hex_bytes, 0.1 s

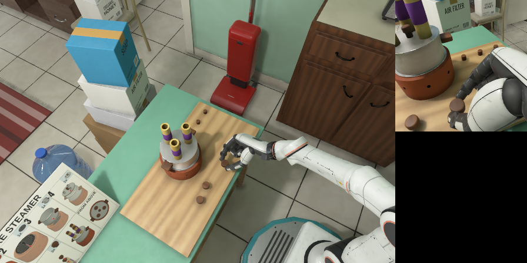R 61 1011 435, -61 74 -29, -42 0 91, 11, tips 21 44 176, 22 88 178, 10 63 90, -14 59 81, -31 59 73. Camera 1090, -5 87 50, 100 5 0

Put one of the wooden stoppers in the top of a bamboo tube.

8FA82875F8107FF7EEFFF800800800800800800800800800800800800800800800
